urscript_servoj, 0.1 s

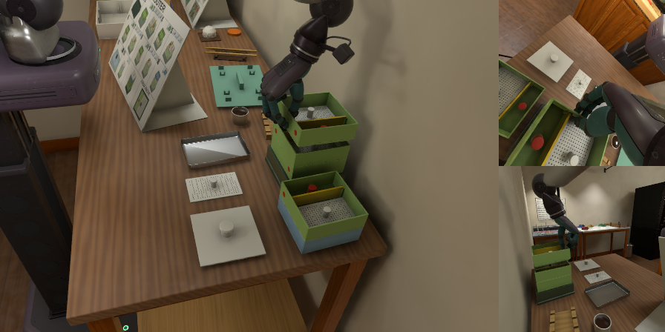R joints 8 52 -25 71 9 80 148, 527 -232 176, 24 1 -97, -97 -3 -24, 0, tips 15 39 124, 24 53 125, 5 53 125, -10 43 56, -22 41 51. Torso joints 845. Base. Camera 247 -830 625, 24 70 -67, 96 -27 6
servoj([0.1399, 0.9098, -0.4355, 1.2473, 0.1512, 1.3971, 2.5790])
rq_move(255)
set_thumb([0.015, 0.039, 0.124])
set_index([0.024, 0.053, 0.125])
set_middle([0.005, 0.053, 0.125])
set_ring([-0.010, 0.043, 0.056])
set_little([-0.022, 0.041, 0.051])
set_torso([0.845])
set_base([0.000, 0.000, 0.0000])

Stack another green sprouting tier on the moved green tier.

servoj([0.2177, 0.8697, -0.4573, 1.2051, 0.1357, 1.4333, 2.4895])
set_thumb([0.017, 0.061, 0.114])
set_index([0.021, 0.043, 0.121])
set_middle([0.005, 0.043, 0.120])
set_ring([-0.010, 0.044, 0.055])
set_little([-0.021, 0.041, 0.051])
set_base([0.000, 0.000, 0.0001])
